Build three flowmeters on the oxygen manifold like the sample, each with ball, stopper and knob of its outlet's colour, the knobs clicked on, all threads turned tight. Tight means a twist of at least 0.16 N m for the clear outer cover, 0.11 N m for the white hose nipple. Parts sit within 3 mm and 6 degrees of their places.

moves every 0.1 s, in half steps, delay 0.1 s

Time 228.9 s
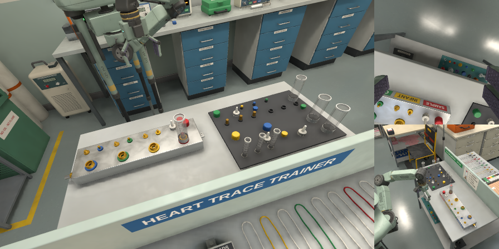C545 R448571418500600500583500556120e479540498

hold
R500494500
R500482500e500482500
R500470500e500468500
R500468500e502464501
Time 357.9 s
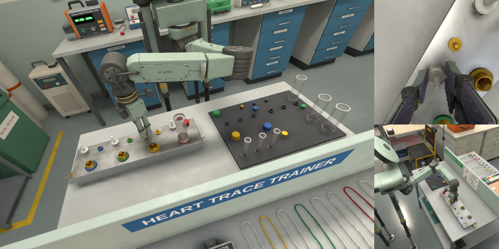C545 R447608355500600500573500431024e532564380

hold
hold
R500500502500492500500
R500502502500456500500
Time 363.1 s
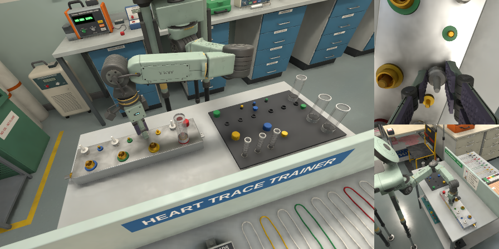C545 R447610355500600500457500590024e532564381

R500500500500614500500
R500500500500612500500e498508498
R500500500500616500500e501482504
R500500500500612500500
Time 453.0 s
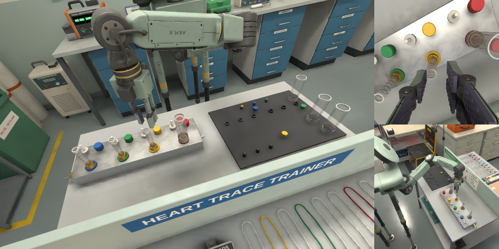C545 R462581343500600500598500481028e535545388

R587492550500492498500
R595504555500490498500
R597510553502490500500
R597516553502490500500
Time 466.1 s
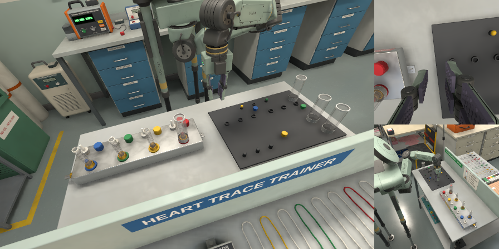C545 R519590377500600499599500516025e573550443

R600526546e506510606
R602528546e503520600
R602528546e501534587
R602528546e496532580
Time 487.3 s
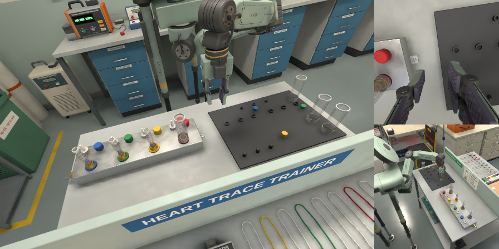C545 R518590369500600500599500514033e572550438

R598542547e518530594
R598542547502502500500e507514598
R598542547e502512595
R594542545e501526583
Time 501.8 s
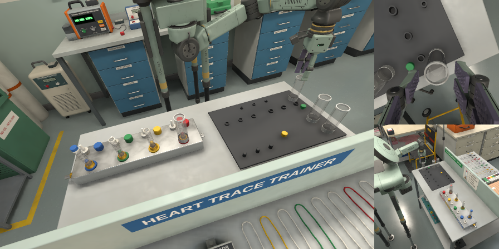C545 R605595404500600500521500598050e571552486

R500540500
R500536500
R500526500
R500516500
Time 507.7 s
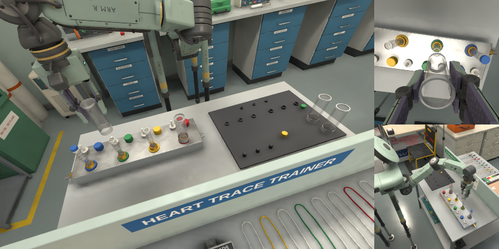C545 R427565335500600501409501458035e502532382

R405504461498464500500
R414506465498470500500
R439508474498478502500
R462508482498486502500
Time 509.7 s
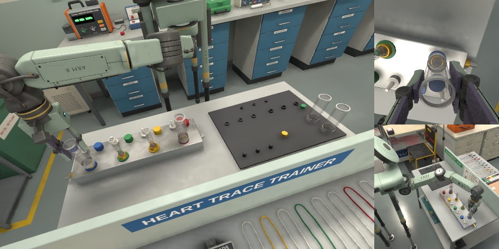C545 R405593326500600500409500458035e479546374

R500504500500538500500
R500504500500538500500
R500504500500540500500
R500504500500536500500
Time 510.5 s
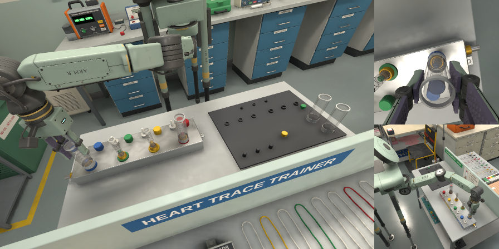C545 R405594326500600500400500498035e480548374

R500502500500590500500
R500502500500612500500
R500502500500612500500
R500502500500612500500
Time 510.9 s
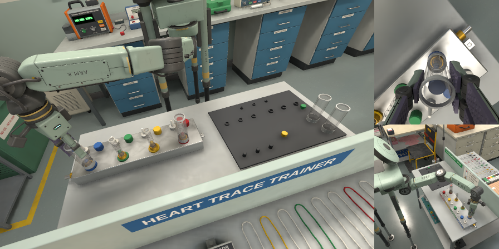C545 R405594326500600500418500557035e480549373

R500502500500612500500
R500502500500612500500
R502502500500614500500
R502502500500614500500
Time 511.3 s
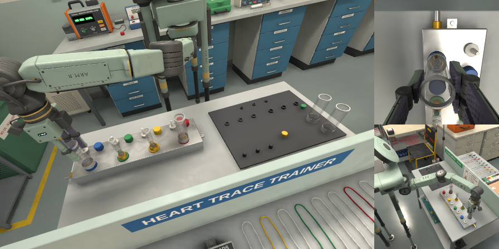C545 R404594326500600500484500599035e480551372

R502502500500614500500
R500502500500614500500
R500502502500614500500
R502502500500614500500
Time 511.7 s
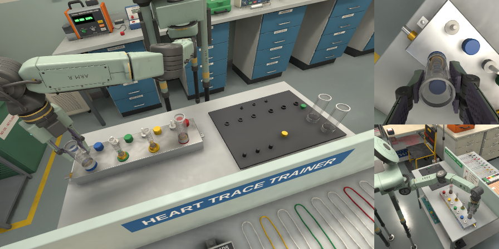C545 R404594326500600500553500585035e479553372

R502500500500612500500
R502500500500612500500
R502500500500612500500
R502500500500614500500
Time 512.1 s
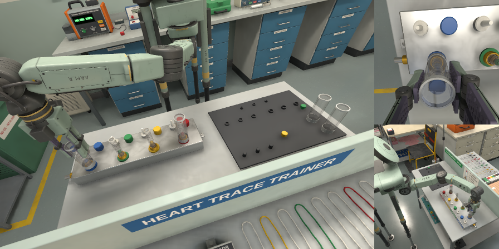C545 R404594326500600500600500510035e479554372

R502500500500606500500
R502500500500566500500
hold
R502500500500504500500
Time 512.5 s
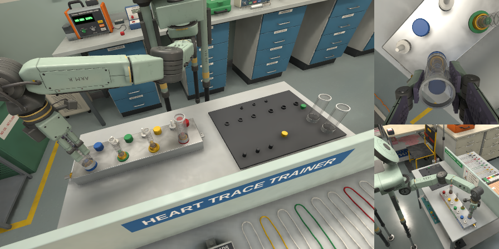C545 R404594326500600500587500451035e479555371

hold
R502500500500500500510
R502500500500500500509
hold
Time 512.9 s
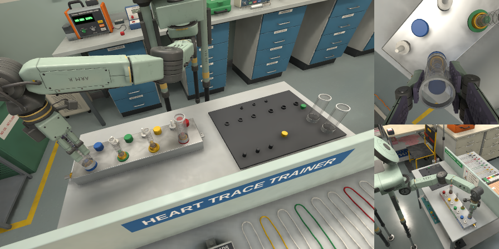C545 R404594326500600500587500451035e479555371

hold
R500500500500492500500
R500500500500454500500
R500500500500414500500
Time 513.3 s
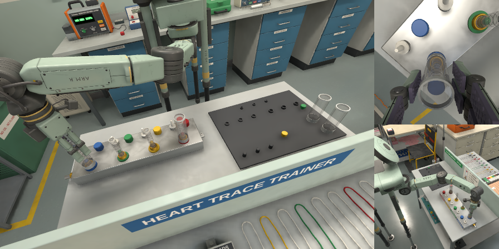C545 R405594326500600500589500455044e479555371

R500500500500394500500
R500500500500394500500
R500500500500392500500
R500500500500390500500
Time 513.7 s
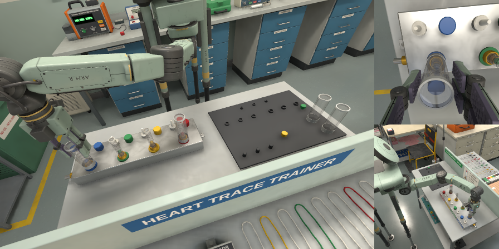C545 R405594326500600500596500527044e479554372

R500500500500388500500
R500500500500390500500
R500498500500390500500e500500500
R500500500500390500500
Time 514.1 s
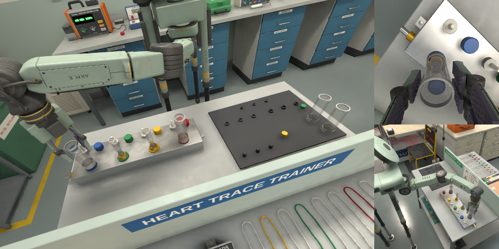C545 R405594326500600500548500588044e480553372

R500500500500388500500
R500500500500392500500
R500500500500392500500
R500500500500390500500
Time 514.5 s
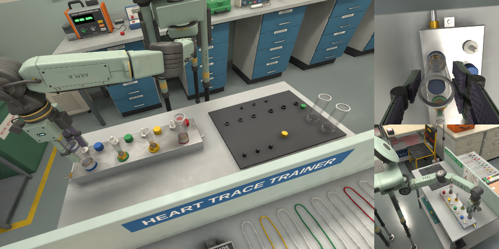C545 R405594326500600500472500596044e480552372

R500500500500390500500
R500500500500392500500
R500500500500390500500
R500500500500390500500
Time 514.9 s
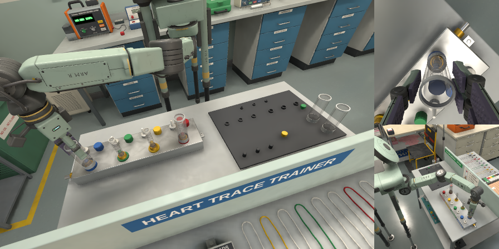C545 R405594326500600500412500547044e480550373

R500500500500388500500
R500500500500390500500
R500498500500390500500
R500500500500390500500
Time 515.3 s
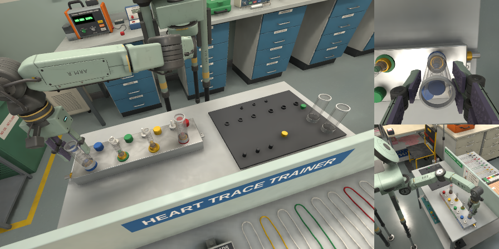C545 R405594326500600500405500470044e480548374

R498500500500390500500
R500500500500388500500
R500498500500388500500
R500500500500396500500
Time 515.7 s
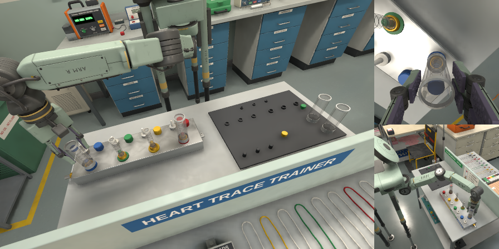C545 R404594326500600500454500411044e480545375

R500500500500434500500
R500500500
R500500500500496500500
R500500500500500500486
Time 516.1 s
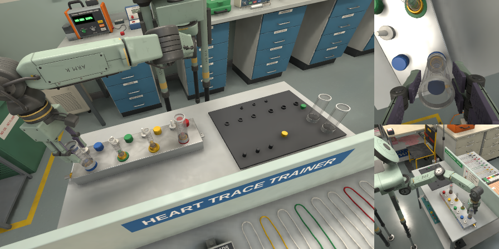C545 R404594326500600500492500400044e479544375

hold
hold
hold
hold
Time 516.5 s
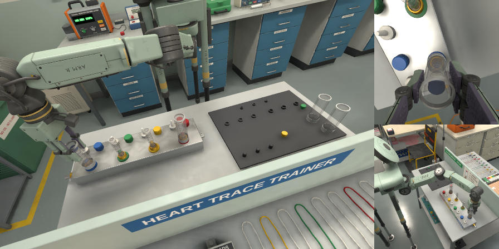C545 R404594326500600500492500400035e479544375

hold
R500500500500508500493
R500500500500544500504
R500500500500584500500
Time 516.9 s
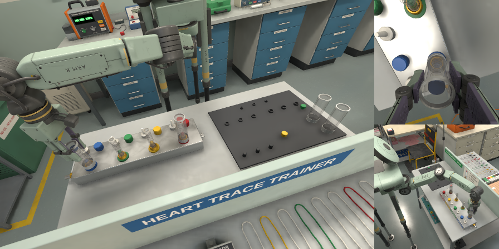C545 R404594326500600500487500401035e479544375

R500500500500604500500
R500500500500608500500
R500500500500610500500
R500500500500610500500
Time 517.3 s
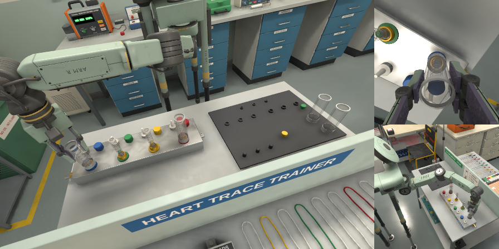C545 R405594326500600500423500436035e480546374

R500500500500608500500
R500500500500608500500
R500500500500608500500
R500500500500612500500
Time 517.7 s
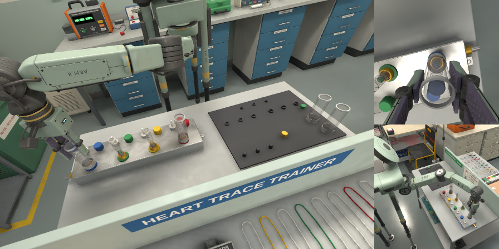C545 R404594326500600500400500510035e480548373

R500500500500610500500
R500502500500610500500
R500500500500608500500
R500500500500608500500
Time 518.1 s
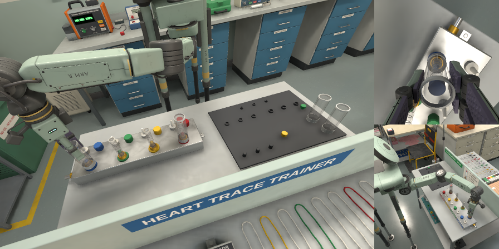C545 R404594326500600500437500578035e480551373

R500500502500608500500
R502500502500612500500
R502500500500610500500
R502500500500608500500
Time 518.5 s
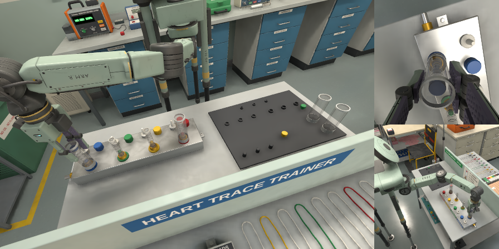C545 R404594326500600500511500599035e480552372

R502500500500610500500
R502502500500612500500
R502502500500608500500
R502502500500610500500
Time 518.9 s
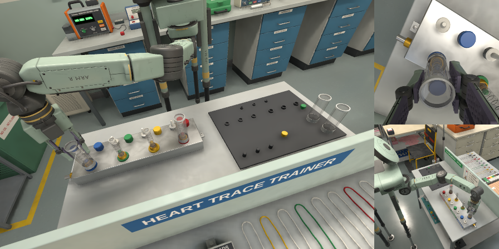C545 R404594326500600500578500562035e479554372

R502502500498610500500
R502500500498610500500
R502500500500610500500
R502500498500602500500
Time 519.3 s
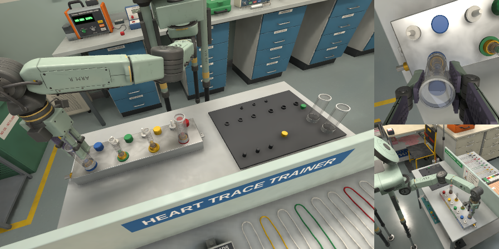C545 R404594326500600500600500498035e479555371

R502500498500566500500
hold
R502500498500504500500
hold
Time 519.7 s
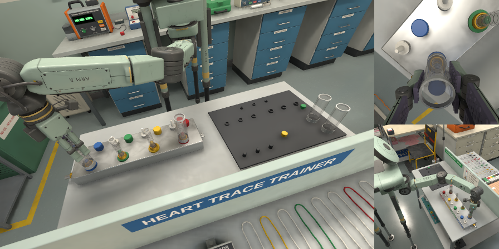C545 R404594326500600500587500451035e479556371

R502500498500500500510
R500500498500498500509
hold
R500500500
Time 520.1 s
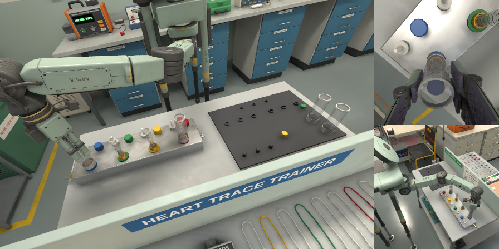C545 R405594326500600500587500451042e479556371

R500500502500492500500
R500500502500456500500
R500500500500416500500
R500500500500396500500
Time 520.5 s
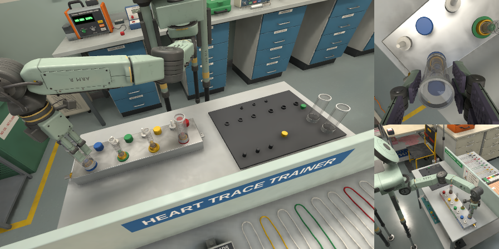C545 R404594326500600500595500470044e479556371

R500500500500392500500
R500500500500392500500
R500500500500388500500
R500500500500390500500
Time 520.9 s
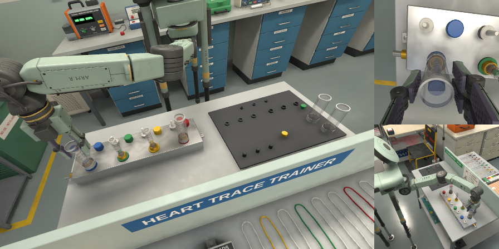C545 R404594326500600500593500537044e479554372

R500500500500392500500
R500500500500392500500e500500500
R500500500500390500500
R500500500500390500500
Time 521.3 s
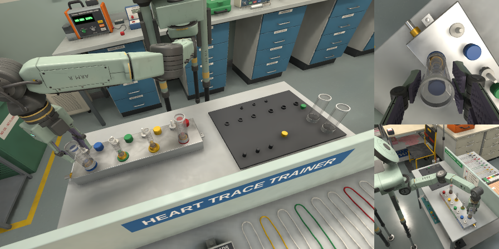C545 R404594326500600500539500592044e479553372

R500500500500390500500
R500500500500392500500
R500500500500390500500
R500500500500390500500
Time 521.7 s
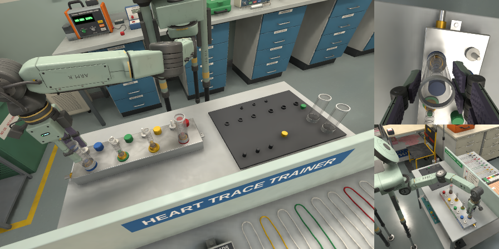C545 R404594326500600500453500588044e480552372

R500500500500390500500
R500500500500392500500
R500500500500390500500
R500500500500390500500
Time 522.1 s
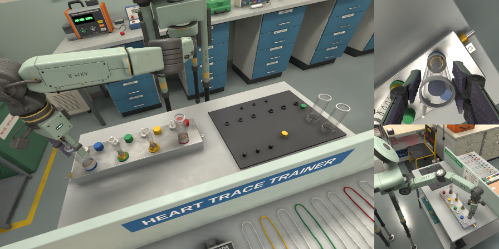C545 R404594326500600500404500528044e480550373

R500500500500390500500
R500498500500390500500
R500500500500392500500
R500500500500392500500
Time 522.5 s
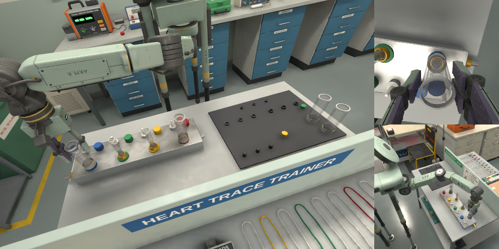C545 R405594326500600500412500452044e480548374

R500500500500390500500
R500498500500392500500
R500500500500398500500
R500500500500432500500
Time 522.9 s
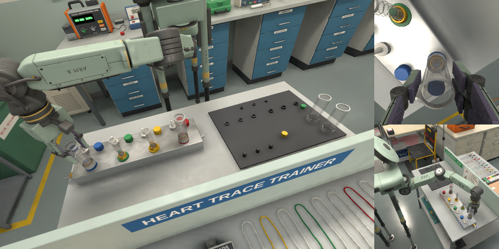C545 R404594326500600500473500404044e480545375

hold
R500500500500496500500
R500500500500500500486
hold
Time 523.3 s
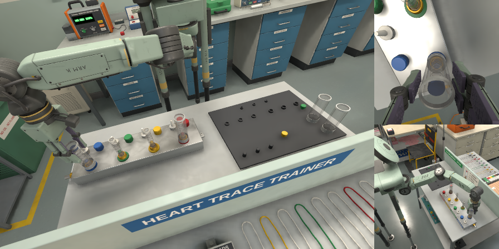C545 R405594326500600500492500400044e480544375

hold
hold
hold
hold
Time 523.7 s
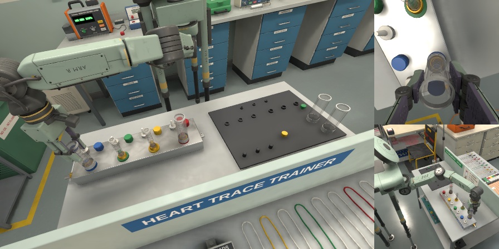C545 R404594326500600500492500400035e480544375

R500500500500508500493
R500500500500544500500
R500500500500584500500
R500500500500604500504
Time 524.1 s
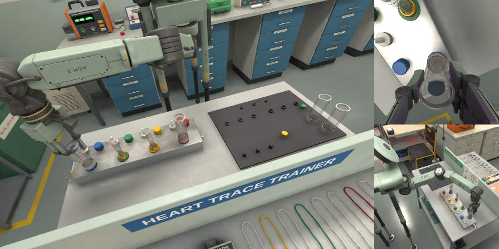C545 R404594326500600500471500404035e480544375

R500500500500608500500
R500500500500608500500
R500500500500610500500
R500500500500610500500
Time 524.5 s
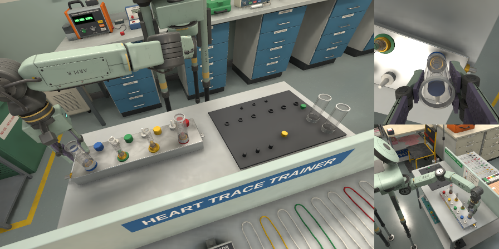C545 R404594326500600500417500444035e480547374

R500500500500610500500
R500500500500610500500
R500500500500608500500
R500500500500608500500
